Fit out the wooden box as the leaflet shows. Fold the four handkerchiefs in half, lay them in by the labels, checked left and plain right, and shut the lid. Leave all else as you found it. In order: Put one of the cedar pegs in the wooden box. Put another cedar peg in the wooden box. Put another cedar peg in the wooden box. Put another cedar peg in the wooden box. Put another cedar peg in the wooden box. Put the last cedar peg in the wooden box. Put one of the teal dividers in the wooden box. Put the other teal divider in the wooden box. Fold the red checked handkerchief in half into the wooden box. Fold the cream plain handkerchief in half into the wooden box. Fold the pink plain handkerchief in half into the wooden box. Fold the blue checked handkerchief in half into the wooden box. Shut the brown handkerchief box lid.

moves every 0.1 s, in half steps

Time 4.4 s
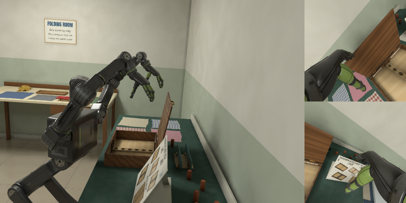C513 R491579599499600500595501470096t515488623i521606624m504606625r487607622l472604602e424569556 L506580717501600500405501530096t515512623i521394624m504394625r487393622l472396602e430583738

R498498498 L498498498
E491500
E467500
E434499
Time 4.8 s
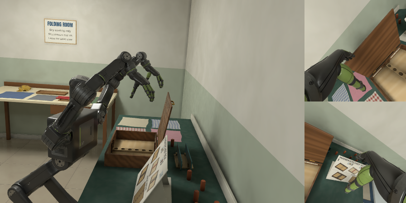C513 R491579599499600500595501470096t515488623i521606624m504606625r487607622l472604602e424569556 L506580717501600500405501530096t515512623i521394624m504394625r487393622l472396602e430583738

E401498
E376498
E364498
E367498
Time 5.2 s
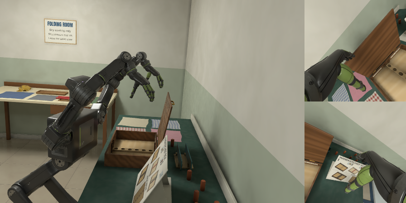C513 R491579599499600500595501470096t515488623i521606624m504606625r487607622l472604602e424569556 L506580717501600500405501530096t515512623i521394624m504394625r487393622l472396602e430583738

E384498
E414499
hold
hold
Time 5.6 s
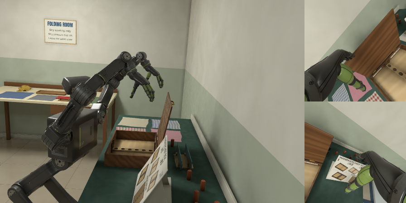C513 R491579599499600500595501470096t515488623i521606624m504606625r487607622l472604602e424569556 L506580717501600500405501530096t515512623i521394624m504394625r487393622l472396602e430583738

hold
hold
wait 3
L499496499
R499492499e501492501 L499490499e500492500
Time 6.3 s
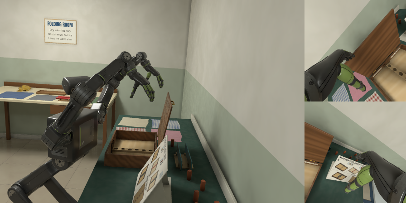C513 R491579599499600500595501470096t515488623i521606624m504606625r487607622l472604602e424569556 L506580717501600500405501530096t515512623i521394624m504394625r487393622l472396602e430583737

R499480499e501480501 L497478497e500482500
R497466497e501468501 L497466497e500470503
R497456497e500460503 L500456497e500460500
R500448497e500454508 L500448497e502452496
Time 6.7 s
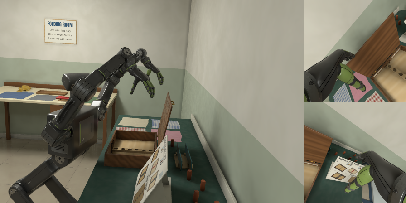C513 R490572599499600500595501470096t515488623i521606624m504606625r487607622l472604602e424563556 L506574717501600500405501530096t515512623i521394624m504394625r487393622l472396602e430577737

R500448497e500454508 L499446499e503452494
R497454497e501456504 L497452497e501458499
R497458500e501458501 L497456497e501460501
R499454499e501456504 L499454499e500458500
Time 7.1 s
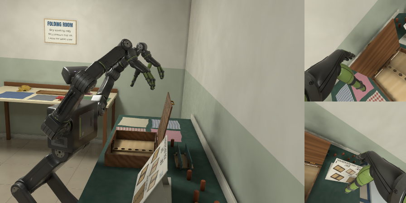C513 R491562599499600500595501470096t515488623i521606624m504606625r487607622l472604602e424553557 L506563717501600500405501530096t515512623i521394624m504394625r487393622l472396602e430567736

R499454499e501456504 L499452499e500456500
R497454497e500456503 L497454497e500458500
R497456497e501458501 L497456497e500460500
R497460497e500460500 L496460498e500462503
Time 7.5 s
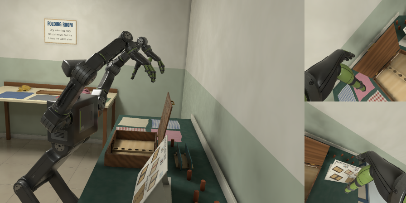C513 R491552599499600500595501470096t515488623i521606624m504606625r487607622l472604602e424544557 L506554717501600500405501530096t515512623i521394624m504394625r487393622l472396602e430557736

R497462497e500460500 L496460498e500462503
R497458497e501460501 L499456499e501460501
R496456498e501458501 L499456499e501458501
R497458500e501458501 L497456497e500460503
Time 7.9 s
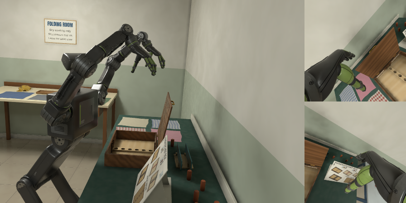C513 R491543599499600500595501470096t515488623i521606624m504606625r487607622l472604602e424535557 L506545717501600500405501530096t515512623i521394624m504394625r487393622l472396602e430548736

R497458497e501458501 L496456498e500460503
R497462497e501458499 L496460498e498462504
R496470498e500462494 L496470498e498470510
R496482498e502476496 L496482498e498484507
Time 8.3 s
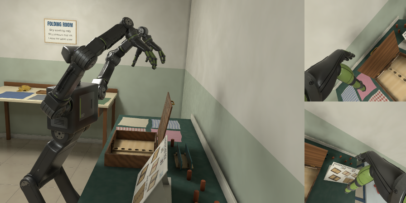C513 R491536599499600500595501470096t515488623i521606624m504606625r487607622l472604602e424526556 L506537717501600500405501530096t515512623i521394624m504394625r487393622l472396602e430540737

hold
hold
hold
hold
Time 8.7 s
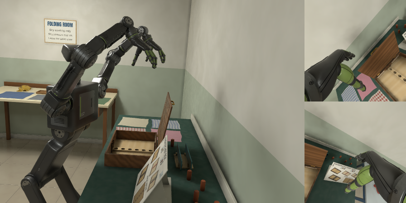C513 R491535599499600500595501470096t515488623i521606624m504606625r487607622l472604602e424525555 L506537717501600500405501530096t515512623i521394624m504394625r487393622l472396602e430540738

L497496497
E504501
E521506
E548515
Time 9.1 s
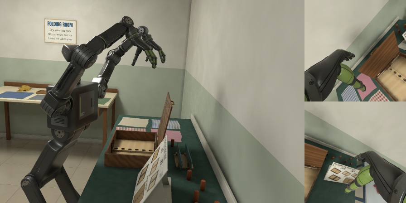C513 R491535599499600500595501470096t515488623i521606624m504606625r487607622l472604602e424525555 L506537717501600500405501530096t515512623i521394624m504394625r487393622l472396602e430540738

E579525
E609534
E633541
E651547
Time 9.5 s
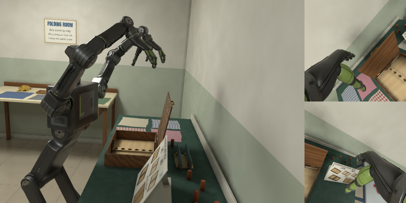C513 R491535599499600500595501470096t515488623i521606624m504606625r487607622l472604602e424525555 L506537717501600500405501530096t515512623i521394624m504394625r487393622l472396602e430540738

E660550
E661550
E653548
E637543
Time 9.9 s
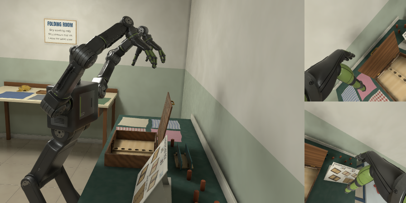C513 R491535599499600500595501470096t515488623i521606624m504606625r487607622l472604602e424525555 L506537717501600500405501530096t515512623i521394624m504394625r487393622l472396602e430540738

E614535
E584526
E551516
hold
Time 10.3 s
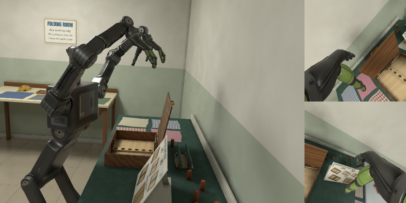C513 R491535599499600500595501470096t515488623i521606624m504606625r487607622l472604602e424525555 L506537717501600500405501530096t515512623i521394624m504394625r487393622l472396602e430540738

hold
hold
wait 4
Rr500499500
Ri501500500m501500500r500482501l500495503
